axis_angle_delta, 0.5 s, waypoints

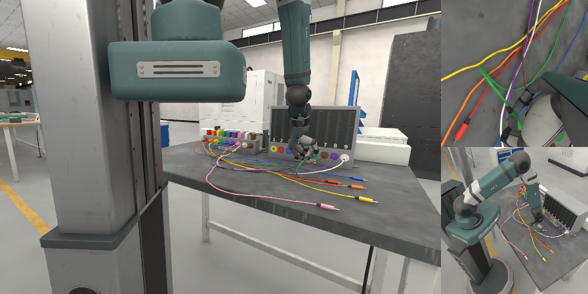R 423 338 73, 68 -15 -72, -48 65 -59, 1, tips 18 35 106, 19 57 107, 6 45 63. Base. Camera 129 -393 260, -5 98 -20, 100 5 0

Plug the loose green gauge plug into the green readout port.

position: 3.6 9.8 -1.6; rotation: -0.39 0.02 0.92 17.2; gripper: 0.0; thumb: 0.1 0.9 -0.5; index: 0.1 -0.8 -0.5; middle: 0.0 -0.1 0.1
base: 0.0 0.0 0.0
